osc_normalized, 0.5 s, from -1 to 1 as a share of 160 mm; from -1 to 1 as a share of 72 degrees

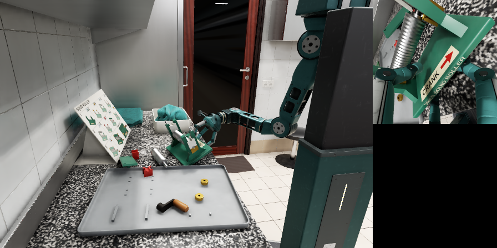R 292 392 908, -25 71 -66, 21 -63 -75, 59, tips 0 -32 152, 35 20 154, -35 20 154. Base. Camera -714 606 1358, 93 -15 -33, -16 -99 1

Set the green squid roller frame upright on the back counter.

[0.005, -0.012, -0.046, 0.000, 0.000, 0.000, 0.36, 0.000, 0.000, 0.000, 0.000, 0.000, 0.000, 0.000, 0.000, 0.000, 0.000, 0.000, 0.000]
